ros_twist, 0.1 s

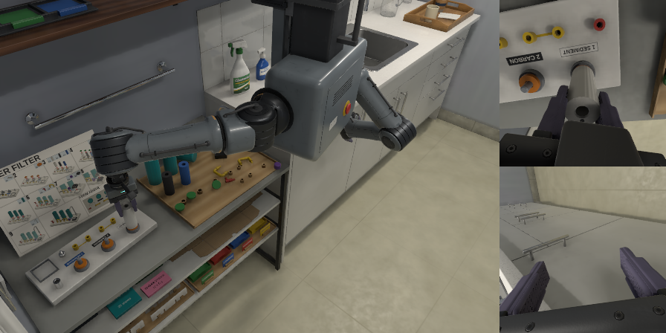R 18 -593 66, -4 -71 -70, -2 70 -71, 94. L 477 381 130, -1 0 -100, -45 -90 1, 39. Base. Camera -387 925 1118, 41 -64 -65, -84 -54 0

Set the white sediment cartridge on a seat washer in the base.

right_twist: {linear: {x: 0.000, y: 0.000, z: 0.000}, angular: {x: 0.00, y: 0.00, z: 0.00}}
right_gripper: {position: 0.094}
left_twist: {linear: {x: 0.000, y: 0.000, z: 0.000}, angular: {x: 0.00, y: 0.00, z: 0.00}}
left_gripper: {position: 0.056}
cmd_vel: {linear: {x: 0.000, y: 0.000}, angular: {z: 0.00}}
